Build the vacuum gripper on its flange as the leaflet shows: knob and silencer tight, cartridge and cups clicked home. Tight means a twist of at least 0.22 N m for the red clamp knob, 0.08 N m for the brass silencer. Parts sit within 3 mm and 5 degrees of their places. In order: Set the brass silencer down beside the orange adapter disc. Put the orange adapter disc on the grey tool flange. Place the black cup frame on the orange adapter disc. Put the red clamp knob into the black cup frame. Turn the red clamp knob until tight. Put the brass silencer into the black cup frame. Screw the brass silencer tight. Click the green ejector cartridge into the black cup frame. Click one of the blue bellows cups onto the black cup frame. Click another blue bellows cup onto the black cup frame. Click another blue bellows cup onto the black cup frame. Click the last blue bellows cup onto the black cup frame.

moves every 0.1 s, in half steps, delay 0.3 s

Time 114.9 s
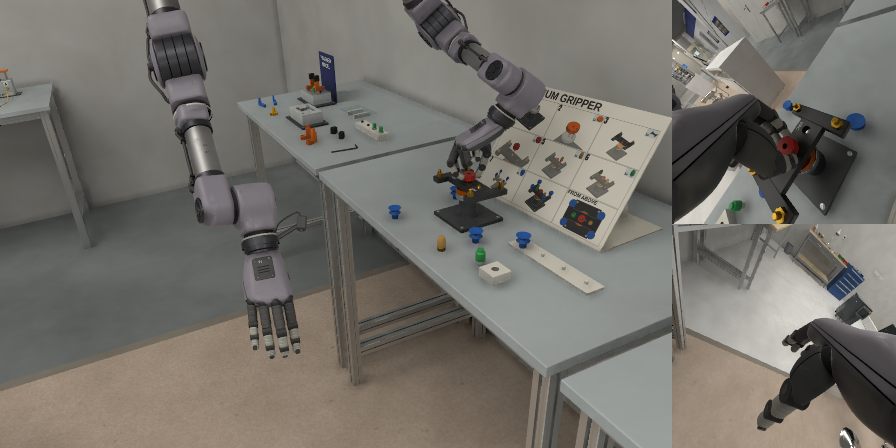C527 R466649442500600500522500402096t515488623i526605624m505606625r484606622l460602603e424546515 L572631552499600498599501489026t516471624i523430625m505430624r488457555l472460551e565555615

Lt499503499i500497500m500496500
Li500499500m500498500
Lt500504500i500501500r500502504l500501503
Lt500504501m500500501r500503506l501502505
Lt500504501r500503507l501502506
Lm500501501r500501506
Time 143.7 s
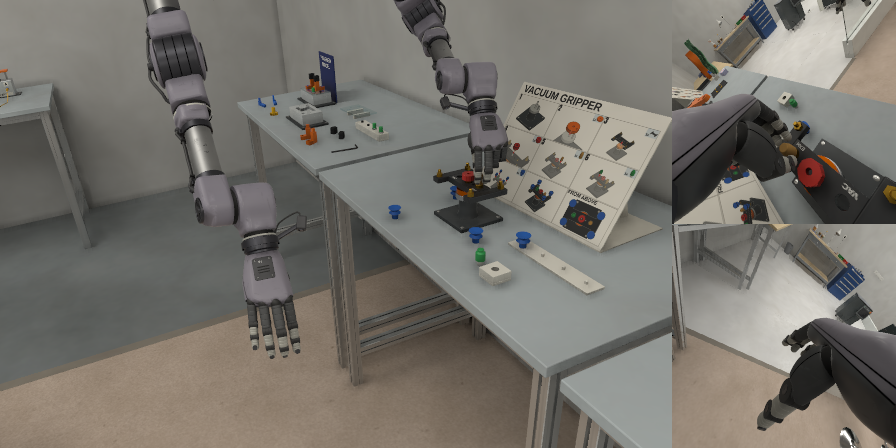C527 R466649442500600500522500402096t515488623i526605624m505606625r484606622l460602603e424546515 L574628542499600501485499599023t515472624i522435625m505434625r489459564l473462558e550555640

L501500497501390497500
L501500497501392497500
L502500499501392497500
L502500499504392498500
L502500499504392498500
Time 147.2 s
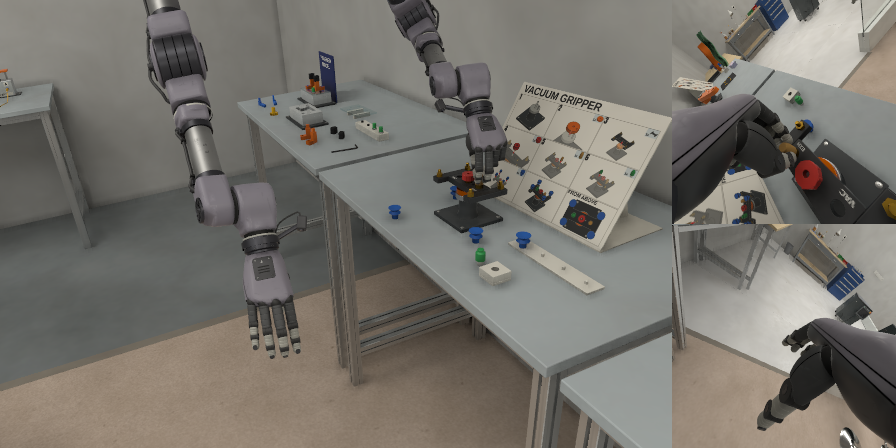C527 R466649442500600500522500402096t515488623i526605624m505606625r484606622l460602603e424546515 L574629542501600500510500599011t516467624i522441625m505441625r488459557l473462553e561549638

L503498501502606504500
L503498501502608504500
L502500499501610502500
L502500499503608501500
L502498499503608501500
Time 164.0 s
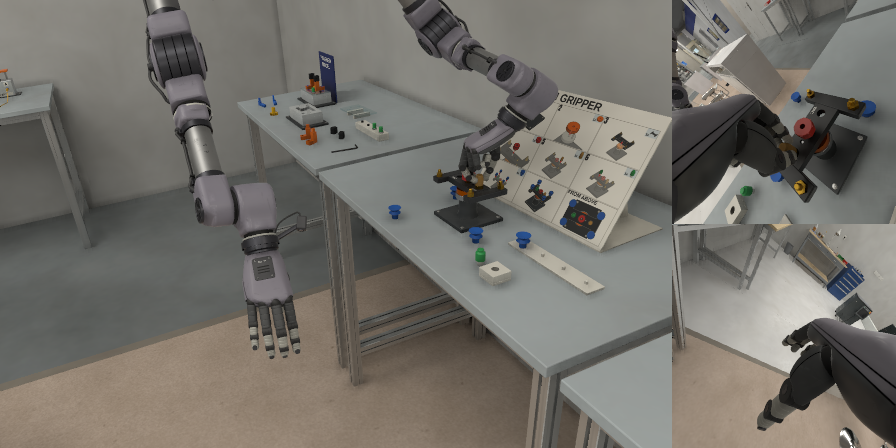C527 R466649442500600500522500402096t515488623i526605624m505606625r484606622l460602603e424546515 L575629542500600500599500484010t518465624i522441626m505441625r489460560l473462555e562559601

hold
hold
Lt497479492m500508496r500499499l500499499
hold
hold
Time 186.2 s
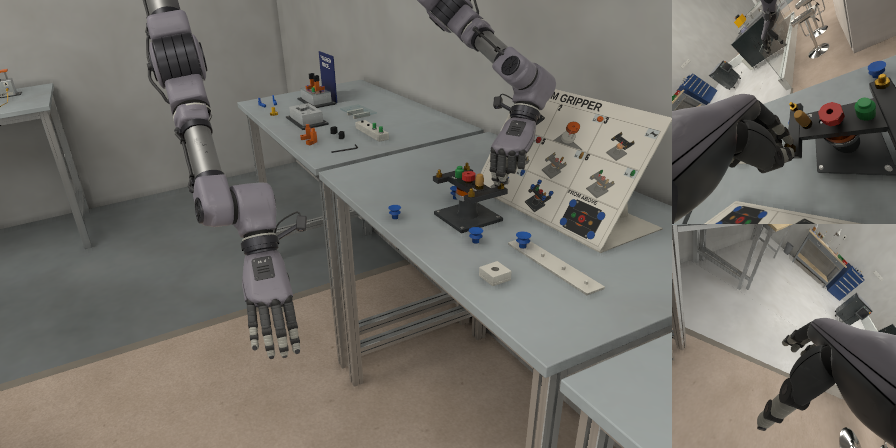C527 R466649442500600500522500402096t515488623i526605624m505606625r484606622l460602603e424546515 L588631540499600499566501576000t516460623i522440627m505452621r488457556l472459551e573546621

L502502504t500512501i501492499m500484503r500503506l500501504
L499496503t500513501i501488499m500483503r500503507l500501504
L495484498498502496500t500513500i501486499m500483502r500501506l500501505
L488470488494508492500t500513500i501490500m500483501
L474466477488518484500t500512500i501492501m500487501l500501503
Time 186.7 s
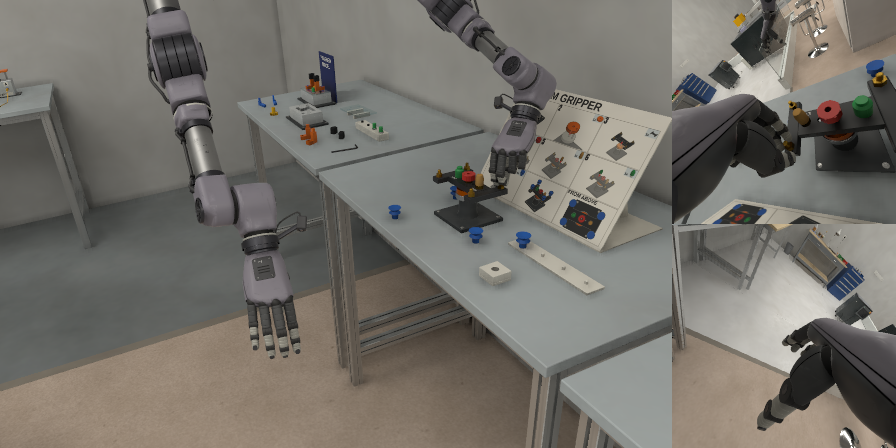C527 R466649442500600500522500402096t515488623i526605624m505606625r484606622l460602603e424546515 L588631541499600500565501576015t515468624i522435625m505442623r488459559l473461553e573546621

L453478460482530475500r500500501
L439500449477538469500m500497500
L430522440473544466500l500500501
L437540446477542471500
L453554456488532484500
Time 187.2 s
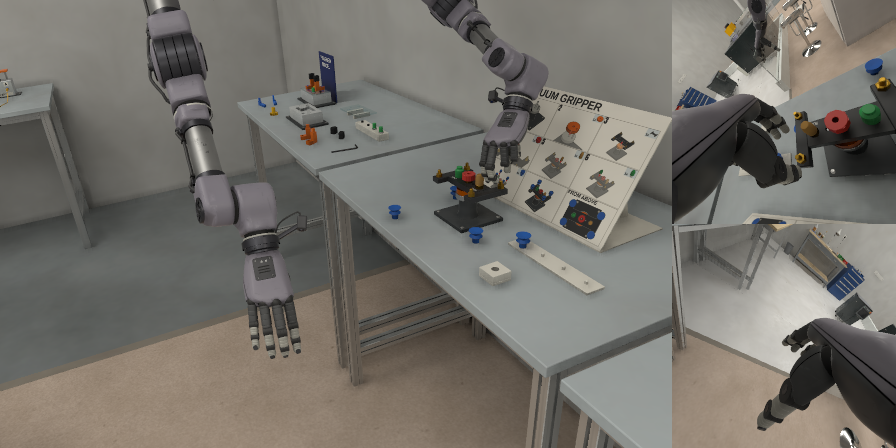C527 R466649442500600500522500402096t515488623i526605624m505606625r484606622l460602603e424546515 L582625535512599489576498565054t515487624i524418625m505418626r489460565l473462559e569548624

L471564467504522498500
L489566481522512514500
L497562488533504522500
L503552492534500526500
L504540494531500523500
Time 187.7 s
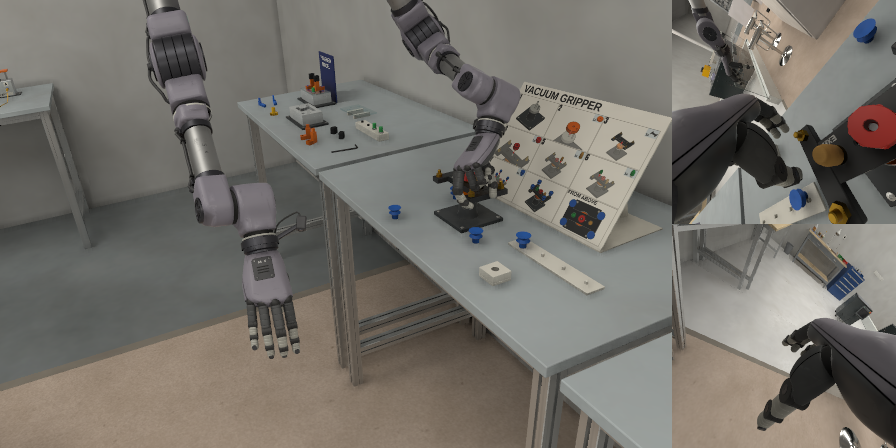C527 R465649442500600500522500402096t515488623i526605624m505606625r484606622l460602603e424546515 L570636524521594473590491542056t515488624i524418625m505418625r489460566l473462560e554563615

L503526496523500516500
L500514500515500508500
hold
hold
hold
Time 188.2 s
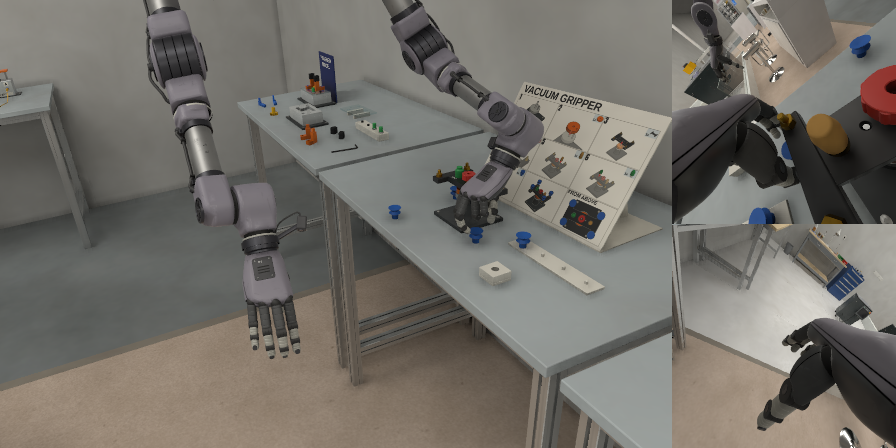C527 R466649442500600500522500402096t515488623i526605624m505606625r484606622l460602603e424546515 L569649522502600499592499538056t515488624i524418625m505418625r489460566l473462560e551564588

hold
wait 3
L500506496499500503500t500497500i500503500m500503500
L498512492t500493500i499506500m500506500
L498516490499498503500t500490500i499509500m500509500
L497518495t500489500i499510500m500510500
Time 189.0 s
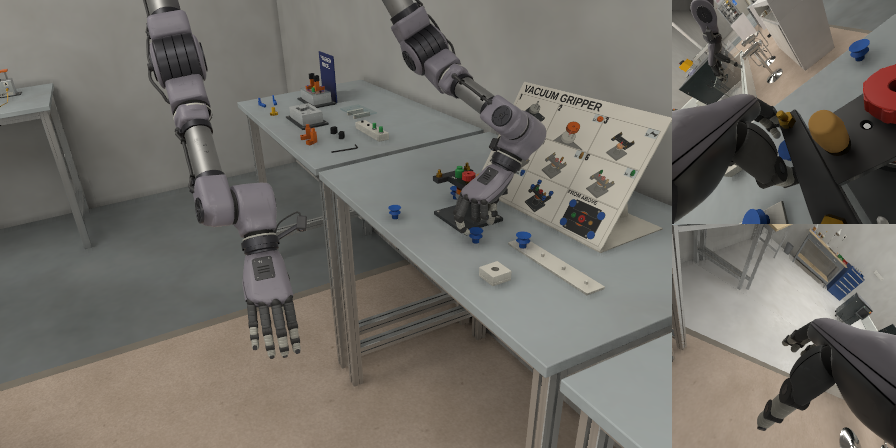C527 R466649442500600500522500402096t515488623i526605624m505606625r484606622l460602603e424546515 L569650523501600500592499538055t515488624i524419625m505418625r489460566l473462560e551564586

L498514496t500489500i499511500m500511500
L499510498t500490500i499511500m500511500
Lt500497500i499506500m500505500
Lt500499500i500502500m500504500
Lt500493498i500504499m500502499l500500499
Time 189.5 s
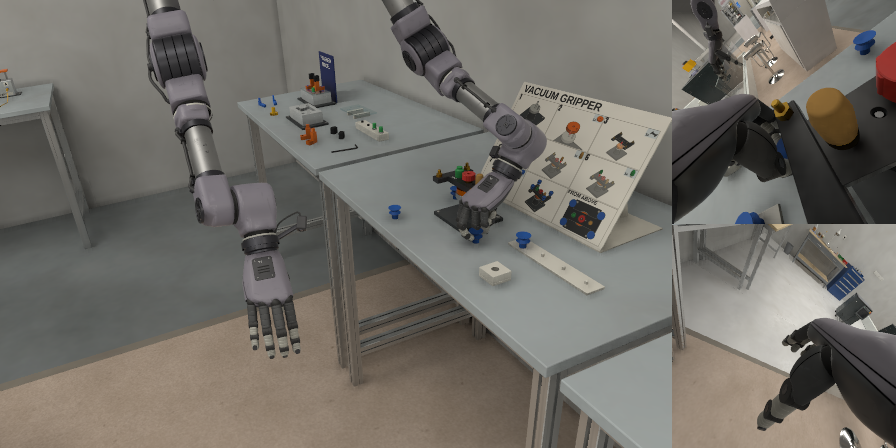C527 R466649442500600500522500402096t515488623i526605624m505606625r484606622l460602603e424546515 L569653521500600500592500539024t515473625i522434626m505434625r489460566l473462560e551563581

Lr500500498l500500498
Lt501492498i500506499m500503499r500500497l500500497
hold
Lm500503499r500499498
Ll500500499
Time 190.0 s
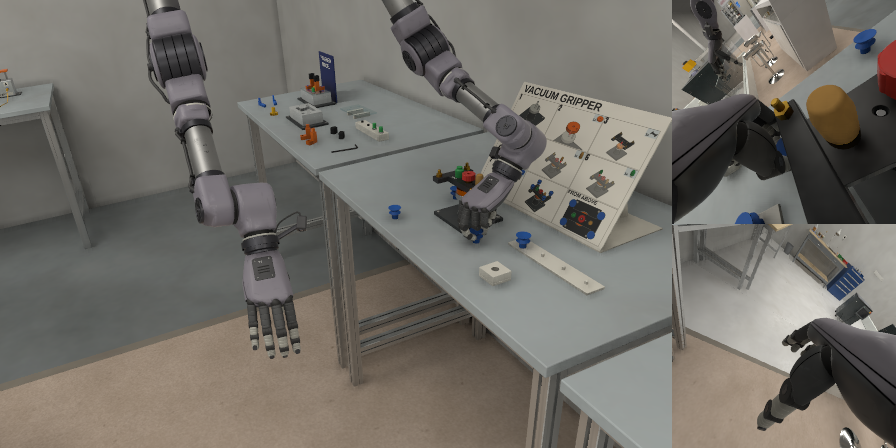C527 R466649442500600500522500402096t515488623i526605624m505606625r484606622l460602603e424546515 L569653521500600500592500539020t515470624i522435626m505436625r489460565l473462558e551563581

Li500506498
Lt501492498m500503499r500500499
L500494500
L500482500t501490498i499507498m500504499r500500498l500499498
L500462500t501489497r500499498
L501446502500498500500t502487497i499508498
L500430504500488500500t502487496i499509497m500505498r500499499l500499499
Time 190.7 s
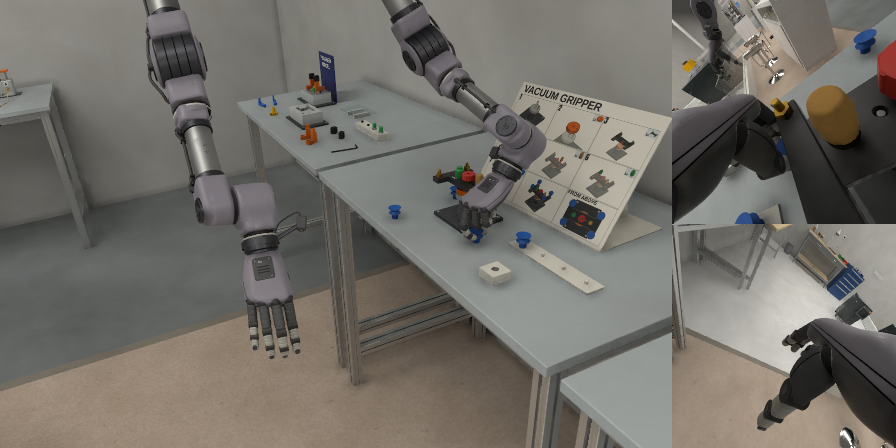C527 R466649442500600500522500402096t515488623i526605624m505606625r484606622l460602603e424546515 L569653521500600500592500539019t515470624i522436626m505438625r489459561l473462556e551563582

L501416506498476501500t502486496r500500498l500499499
L499412512498458501500t502485496i499510497m500506498r500500498l500499498
L498418514498444501500t502484495i499510497m500506497r500499498
L495432518498432501500l500500498
L495448518496426502500r500499499
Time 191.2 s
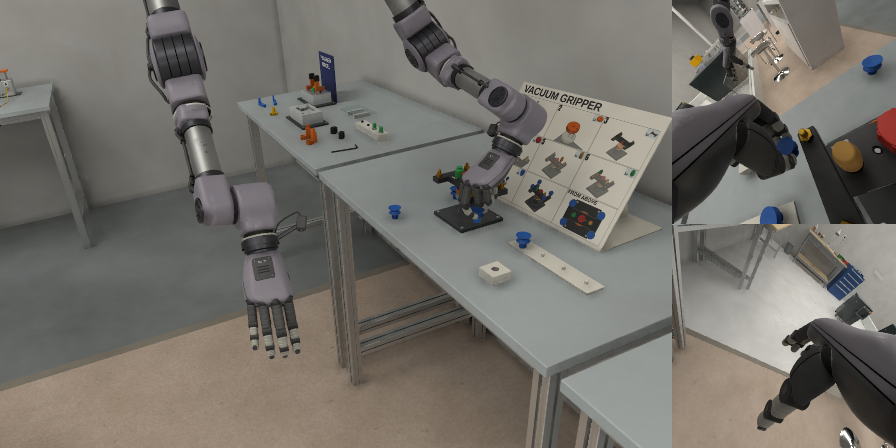C527 R466649442500600500522500402096t515488623i526605624m505606625r484606622l460602603e424546515 L569636522500600500587500549017t515469624i522437625m505438625r488458558l472460553e557562602

L495470518495424503500r500500499
L497486517495424503500
L497494517494424501500
L498498519494422501500
L498500519496424500500
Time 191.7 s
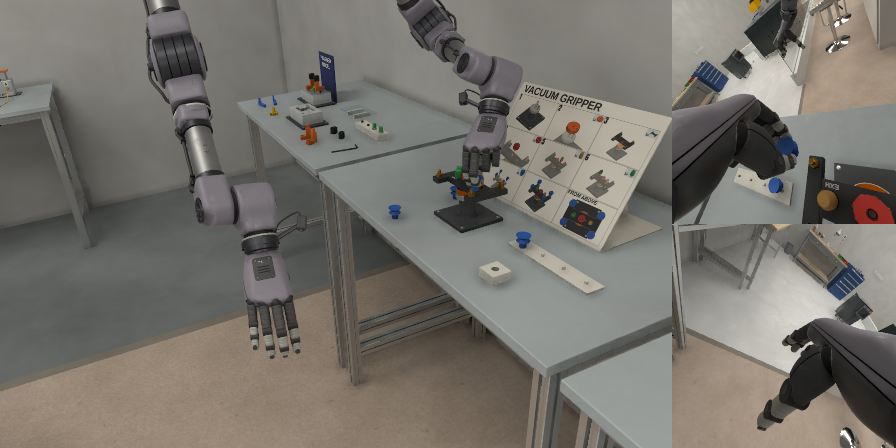C527 R466649442500600500522500402096t515488623i526605624m505606625r484606622l460602603e424546515 L568622526501600499549501587017t515469624i522437625m505438625r488457557l472460551e560556622

L497502517496430500500
L497502512496440500500
L499504512497454499500
L501508506500472500500
L500510504500484500500
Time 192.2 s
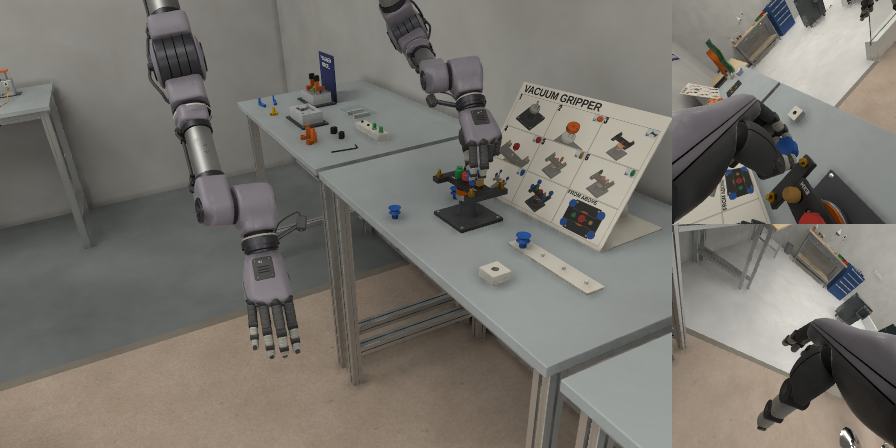C527 R466649442500600500522500402096t515488623i526605624m505606625r484606622l460602603e424546515 L568621531501600496485504599017t515469624i522437625m505438625r488457556l472460551e545561634

hold
hold
L500502500
hold
hold
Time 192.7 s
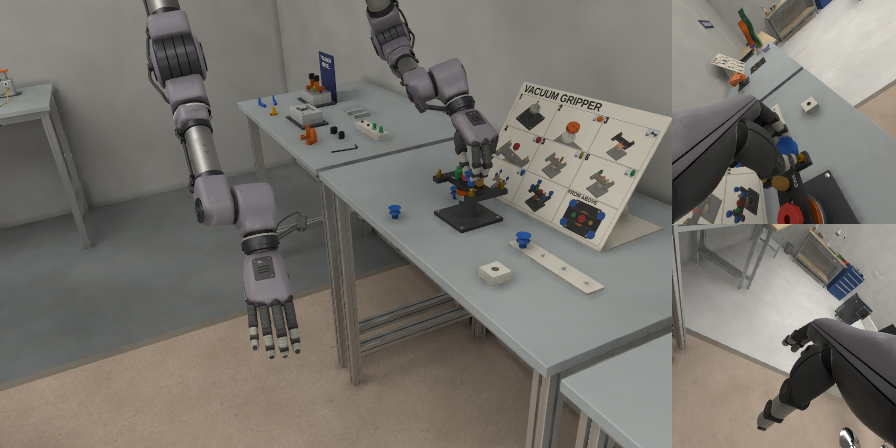C527 R465649442500600500522500402096t515488623i526605624m505606625r484606622l460602603e424546515 L567623532502600495462506592017t515469624i522437625m505438625r488457556l472460551e536564635

hold
hold
Lt502483495i499511497m500507498l500499500
L502502499502500499500
L503504501
L503506501503500501500t503484495m500506497
